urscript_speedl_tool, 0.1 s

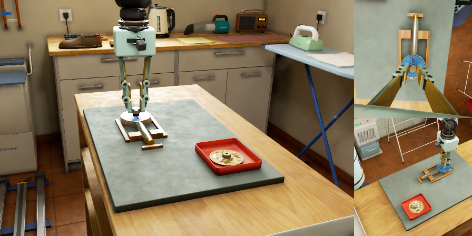R -124 400 1123, 0 100 0, -97 0 -23, 28. Camera 483, 1 37 93, 100 -2 0

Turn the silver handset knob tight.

speedl(in_tool([0.000, 0.000, 0.000, 0.00, 0.00, 0.00]), a=5)
rq_move(169)
